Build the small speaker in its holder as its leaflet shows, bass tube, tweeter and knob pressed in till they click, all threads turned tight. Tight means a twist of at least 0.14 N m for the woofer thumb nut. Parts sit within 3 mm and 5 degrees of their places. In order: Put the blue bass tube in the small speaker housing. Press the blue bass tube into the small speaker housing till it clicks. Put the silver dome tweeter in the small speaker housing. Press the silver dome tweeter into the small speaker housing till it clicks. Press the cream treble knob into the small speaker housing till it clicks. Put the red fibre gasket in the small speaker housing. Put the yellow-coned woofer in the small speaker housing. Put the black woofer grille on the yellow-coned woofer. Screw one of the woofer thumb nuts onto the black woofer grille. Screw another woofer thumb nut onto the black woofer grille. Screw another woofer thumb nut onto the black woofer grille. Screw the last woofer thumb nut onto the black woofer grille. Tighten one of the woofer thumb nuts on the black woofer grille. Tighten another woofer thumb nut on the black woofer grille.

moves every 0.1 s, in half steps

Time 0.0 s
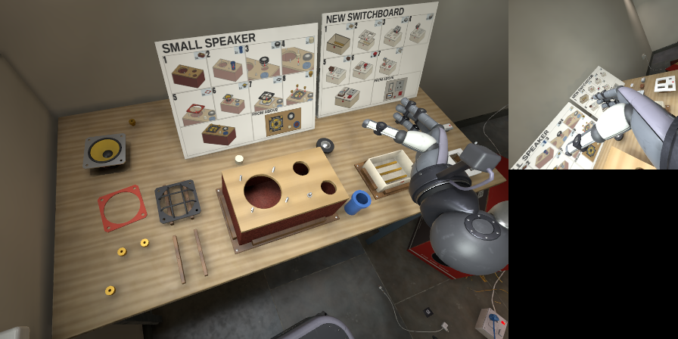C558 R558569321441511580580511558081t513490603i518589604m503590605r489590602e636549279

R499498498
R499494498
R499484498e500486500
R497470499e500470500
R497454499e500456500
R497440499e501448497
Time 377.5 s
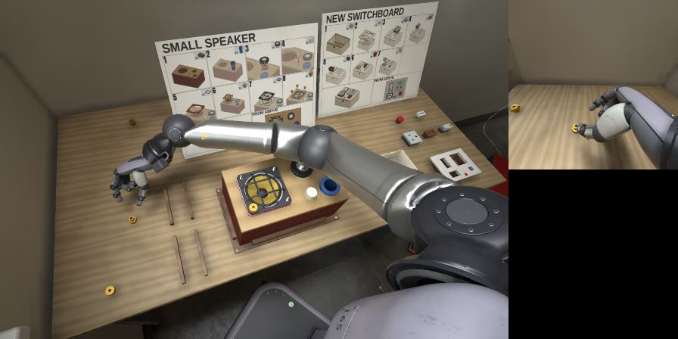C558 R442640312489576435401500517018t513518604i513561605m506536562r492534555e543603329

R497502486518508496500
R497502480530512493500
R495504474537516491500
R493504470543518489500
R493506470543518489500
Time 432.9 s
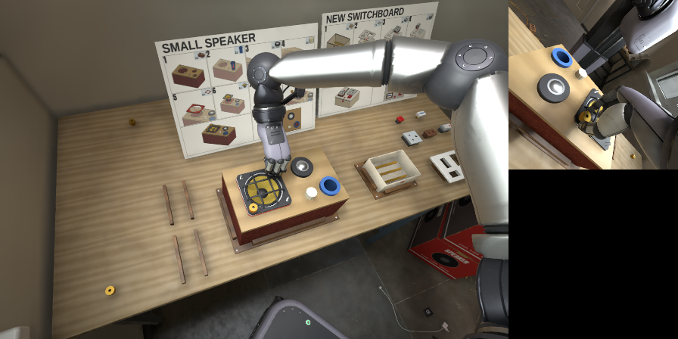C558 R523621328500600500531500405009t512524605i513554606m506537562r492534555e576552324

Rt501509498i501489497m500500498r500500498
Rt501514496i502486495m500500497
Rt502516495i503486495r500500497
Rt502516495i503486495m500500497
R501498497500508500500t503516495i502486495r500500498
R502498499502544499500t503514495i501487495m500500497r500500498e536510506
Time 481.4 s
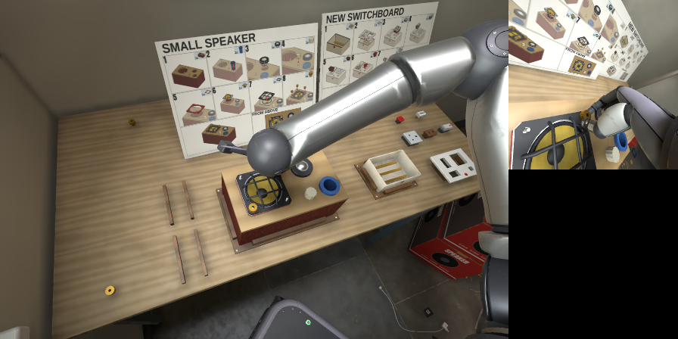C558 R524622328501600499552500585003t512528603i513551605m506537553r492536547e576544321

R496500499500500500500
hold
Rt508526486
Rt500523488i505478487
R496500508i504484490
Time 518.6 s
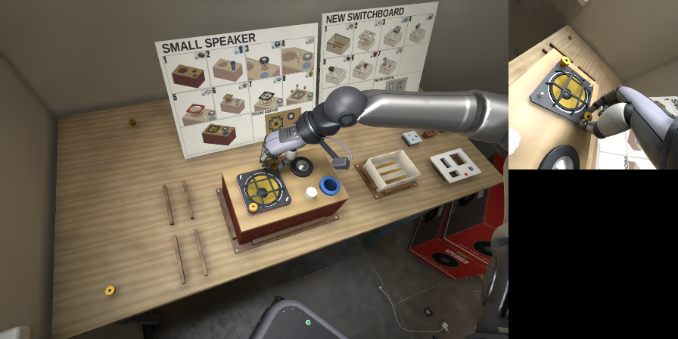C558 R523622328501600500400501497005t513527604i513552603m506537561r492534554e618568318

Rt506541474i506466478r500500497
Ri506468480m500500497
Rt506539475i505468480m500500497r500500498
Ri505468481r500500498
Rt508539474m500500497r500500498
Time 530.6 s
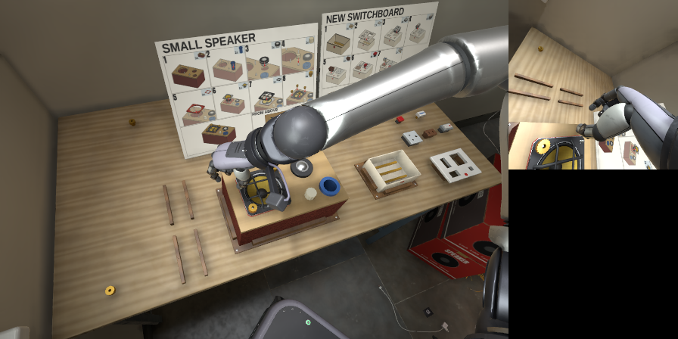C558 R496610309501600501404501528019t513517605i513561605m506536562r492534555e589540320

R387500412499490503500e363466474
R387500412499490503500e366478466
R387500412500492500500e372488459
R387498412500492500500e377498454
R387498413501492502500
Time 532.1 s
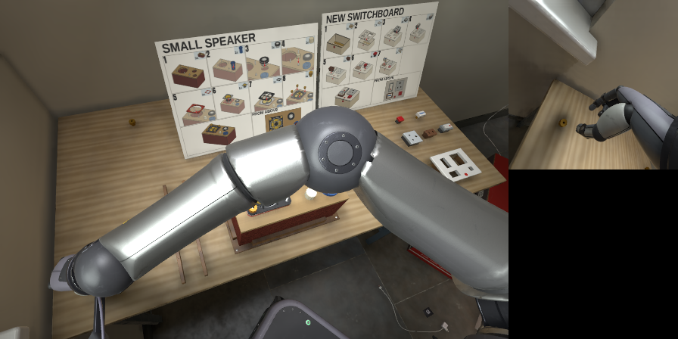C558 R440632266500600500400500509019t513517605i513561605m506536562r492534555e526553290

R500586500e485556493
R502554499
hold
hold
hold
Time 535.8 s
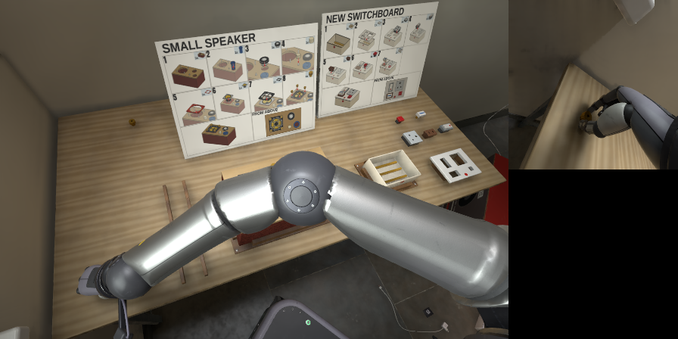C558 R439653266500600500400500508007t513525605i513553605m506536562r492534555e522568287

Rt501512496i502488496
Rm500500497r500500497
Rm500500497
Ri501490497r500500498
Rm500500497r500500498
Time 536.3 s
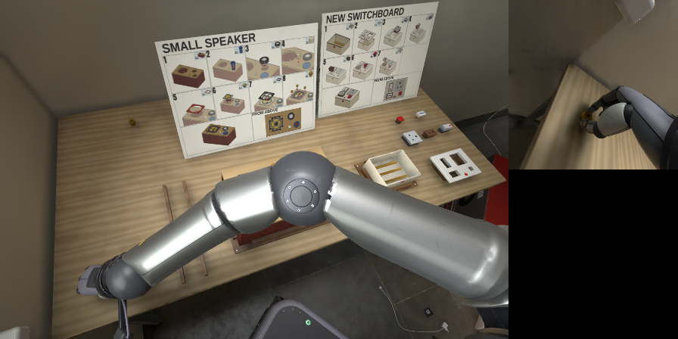C558 R439653266500600500400500508005t513527604i513552605m506537557r492534552e522568287

Rr500500498
hold
Ri502489497m500500498r500501498
R499496498
R499486498
R499470498m500501499r500501498
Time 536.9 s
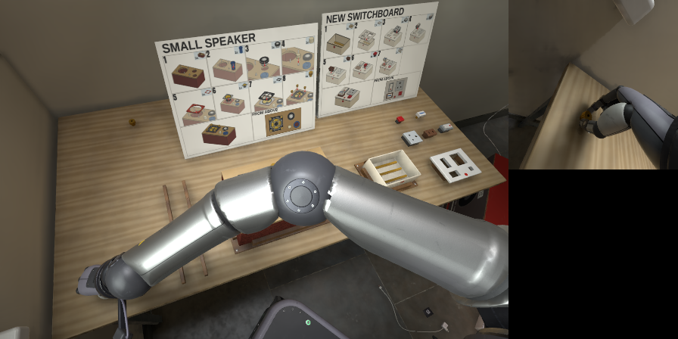C558 R439652266500600500400500508005t513527604i513552605m506537554r492535549e522568287

R502442499500498500500
R502414499500496500500e514448520
R502388499500494500500e520436525
R504372501500492500500e527428526
R514366508500490500500e535426532
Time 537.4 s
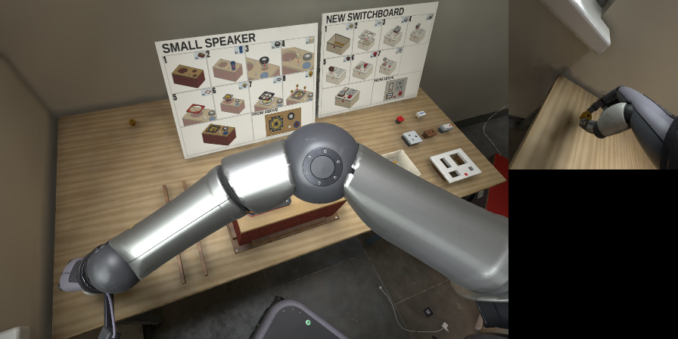C558 R439635266500600500400500505006t513527604i513552605m506538553r492535547e525557291

R528368518500490500500e547428542
R550386537500490500500
R571408555499490498500
R590440571499490498500
R600466581499490498500e601470578
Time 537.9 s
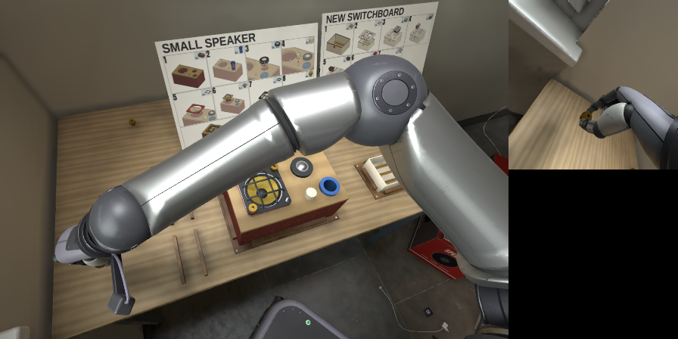C558 R449614275500600500400500498006t513527604i513552605m506538553r492535547e538544302

R606486585500490500500e607486578
R608496586500490500500e612500574
R611500587502492499500e618508567
R610500585501492497500
R608500586501490497500
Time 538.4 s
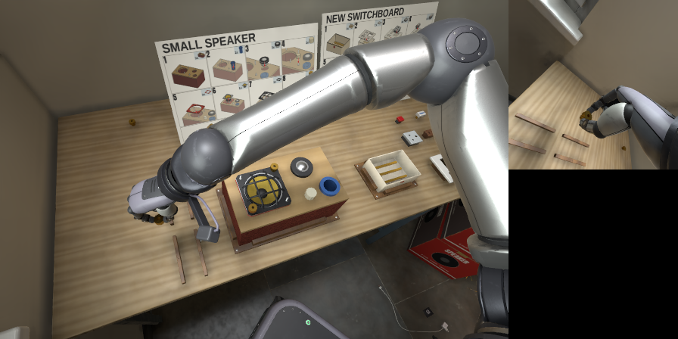C558 R471612293499600500400499492006t513527604i513552605m506538553r492535547e561543317

R608500586499490498500
R608500586499490498500
R608502586499490498500e627548526
R605504583500490500500
R599510579500492500500
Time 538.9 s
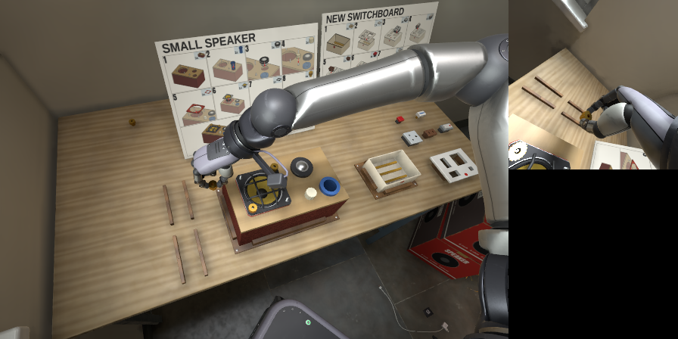C558 R492612312500600500401500485006t513527604i513552605m506538553r492535547e587550324

R581516564502494499500
R560522548501494497500
R535518526
hold
R505504502
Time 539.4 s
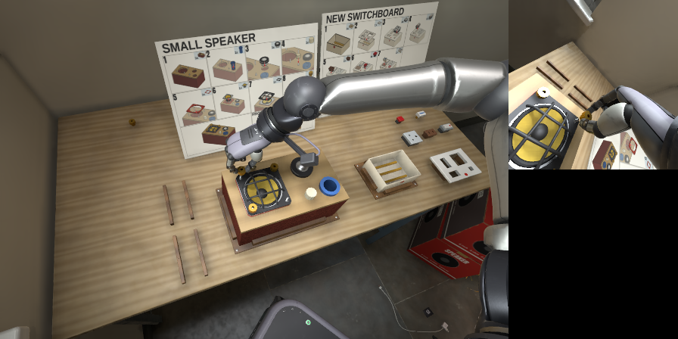C558 R504616321500600500402500481006t513527604i513552605m506538553r492535547e599557324

hold
hold
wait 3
R497498497
hold
hold
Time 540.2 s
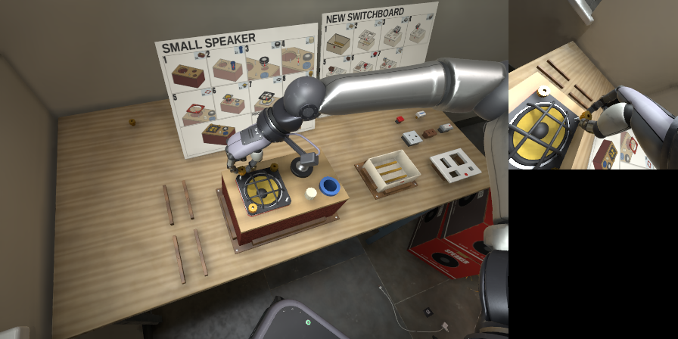C558 R504616321501600500402501481006t513527604i513552605m506538553r492535547e599557324

hold
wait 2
Rt501509498i502488496m500500499r500501500
hold
hold
R499506498
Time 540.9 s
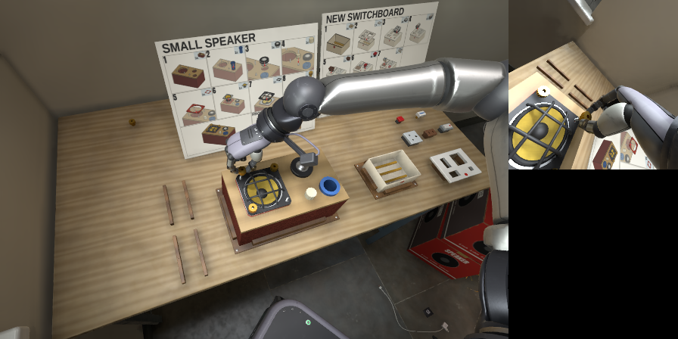C558 R504616321501600500402501481006t514526605i514551605m506538553r491536547e599557324

R499514498
R499514498
hold
hold
hold
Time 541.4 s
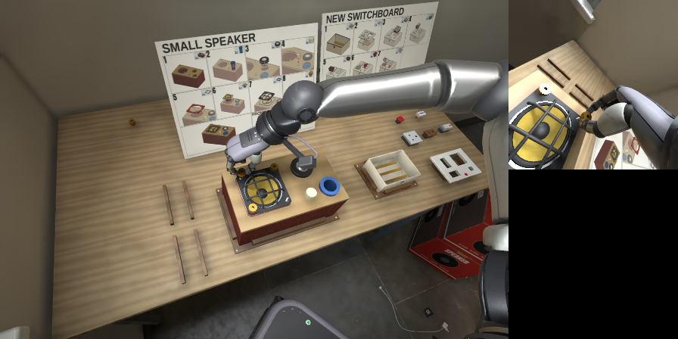C558 R504618321501600500402501481006t514526605i514551605m506538552r491536547e598557324

hold
R499500496
R497500497
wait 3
R499498498
Rt502511497i501490497
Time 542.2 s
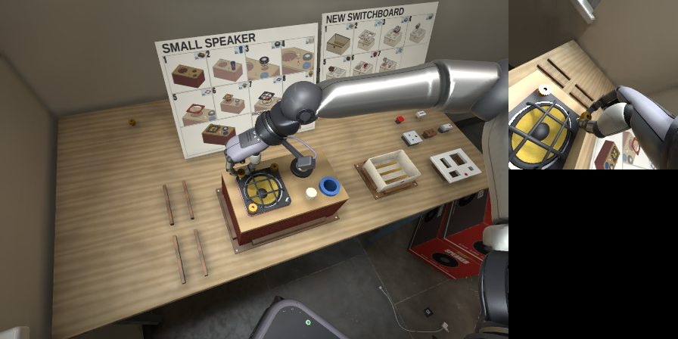C558 R504618321501600500402501481006t514526605i514551605m506538552r491536547e598557324

hold
hold
R499500498
R499504498
R499506498t500509497i501490496
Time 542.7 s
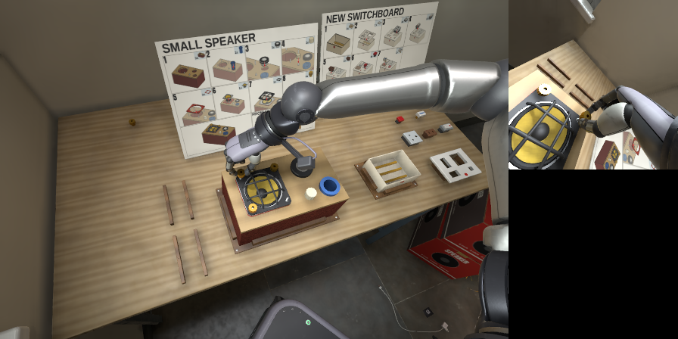C558 R504618321500600500402501481006t515526605i513551605m506538552r491536547e598557324

R499508498i501491497
R499508498t499509498
R499508498t499511497i501490497
R499508498
R499510498t500511497i502490496
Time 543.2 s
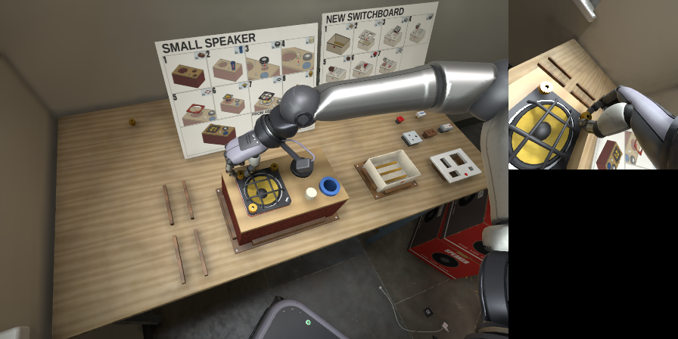C558 R504620321501600500402501481006t514526605i513551605m506537552r491536547e597557324

hold
hold
hold
R499500498501500502500t501513496i502488496
R499500498499506503500t501516495i502485495
R501500497501532502500t501517494e512500498
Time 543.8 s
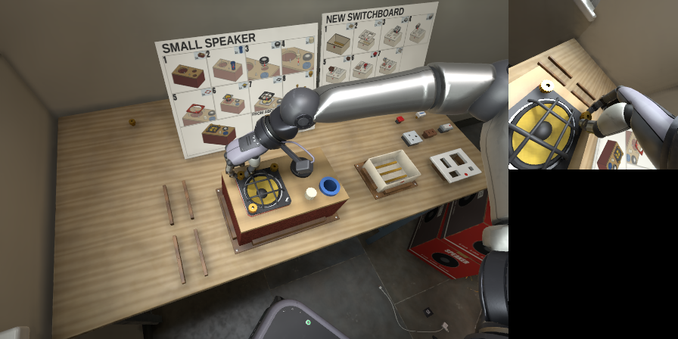C558 R504621322500600500402500482006t514526605i513551605m506537552r491536547e597557324

R501500497500562500500i502485494
R501500497500588500500e506494498
R499500498500604500500t502514495
R499500498501616502500e470494505
R499500498501622502500
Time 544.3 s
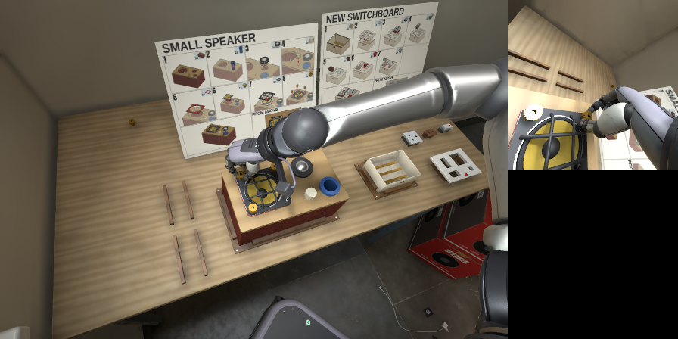C558 R504622321501600500408501538005t513527604i513552605m506537552r491536547e597556324

R499498496501626504500
R499498496503626501500
R501500496503626501500
R501498496502626499500e387482488
R501500496502626499500
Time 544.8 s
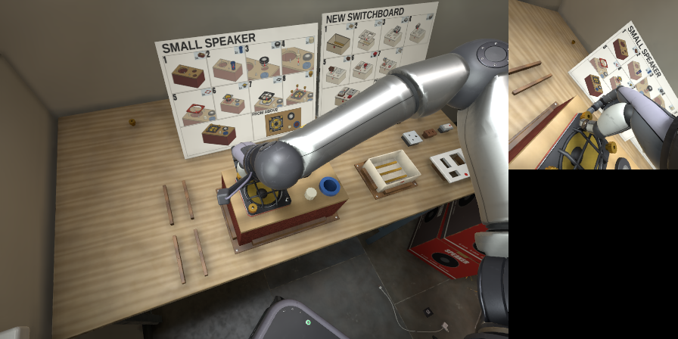C558 R504621322500600500471500596005t513526604i513551605m506537552r491536547e578551324

R500500494502626499500t502515495
R500500494502626499500e403510478
R500500494499626498500e409508474
R500500494499608498500e423496471
R498498494499572498500
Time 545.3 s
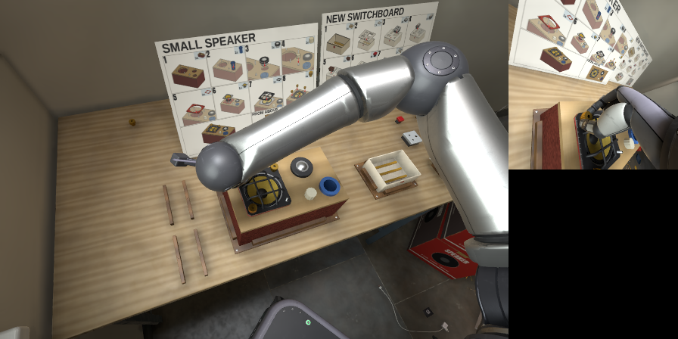C558 R504622321500600500554500584005t513526604i513551605m506537552r491536547e559551319

R498498494
hold
hold
hold
R498498494t501512496i502487495
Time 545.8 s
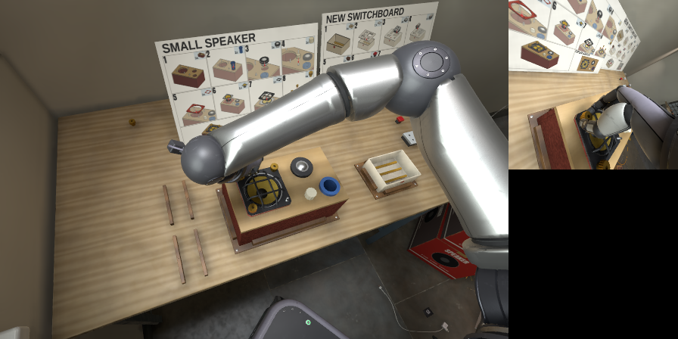C558 R504621321500600500567500574005t513527604i513551605m506537552r491536547e556550318

R498496494500492500500t501505499i501495499
R499496496500454500500t500499500i500501500
R499496496500412500500t500498500i500501500
R499498498500380500500t500497500i500501500e573478520
R501498497500364500500
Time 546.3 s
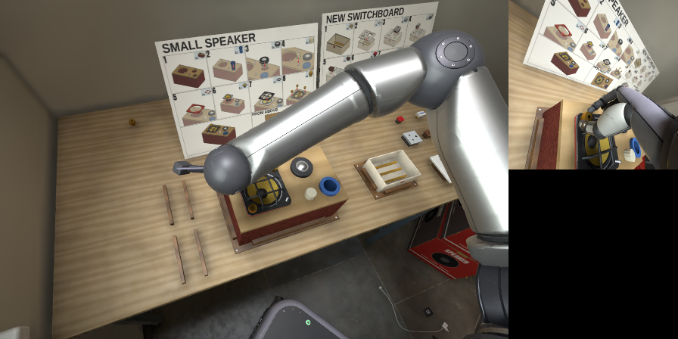C558 R504621321500600500525500597009t513524604i513554605m506537552r491536547e562547319

R501498497500358500500e612502527
R501498496500358500500t500499500
R501498496500358500500i500501500m500499504r500499503
R501498496500358500500
R501498496501362502500i500501500m500499505r500498505e610538504
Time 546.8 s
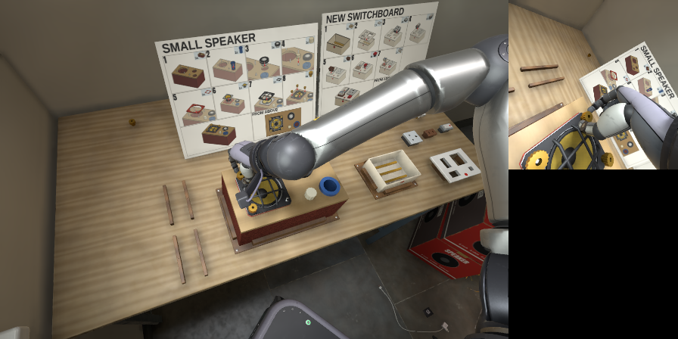C558 R504621321501600499431501573010t514523604i513555605m506536556r492535550e586549324

R501498496501366502500t499499500i500501500r500499504e584520497
R499498498501378502500m499500504r500499504e546492492
R498496501501394504500m499500504
R495494504501408504500m500500502
R495496504501412504500m500501501
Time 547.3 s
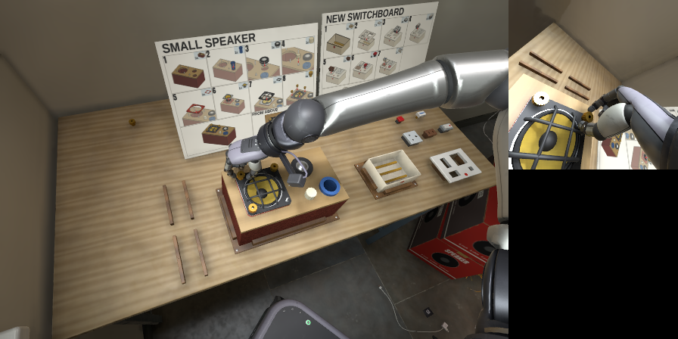C558 R504621321501600500400501502011t513522604i513556605m505536561r492534554e596550323

R496498501501408502500m500501501r500500501
R497498499499404503500
R497496497499392503500m500500501
R499496496497378503500m500500501
R498496494497364503500
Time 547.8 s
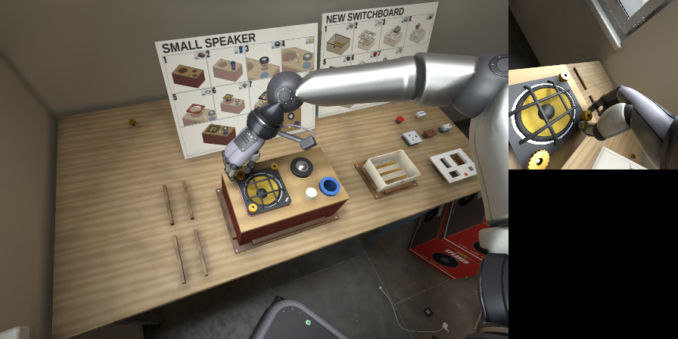C558 R504621322501600501425502434012t513522604i513556605m505537562r492534555e590556325

R495496493497358503500
R495496493497356503500
R498498494498356501500e375518484
R498498494498356501500
R501498496500358500500
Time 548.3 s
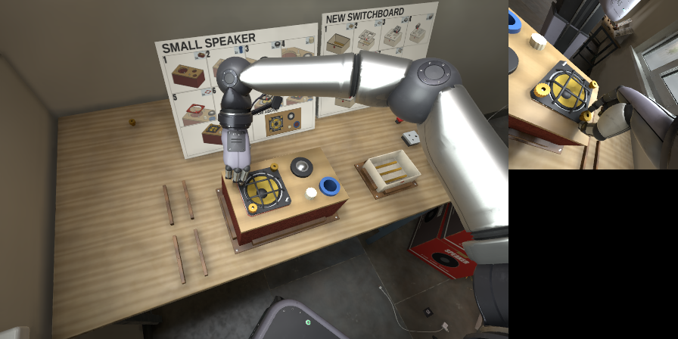C558 R504621321500600500517500401012t513522604i513556605m505537562r492534555e567559323

R501498496500386500500
R501496496499428498500
hold
R502498499
hold
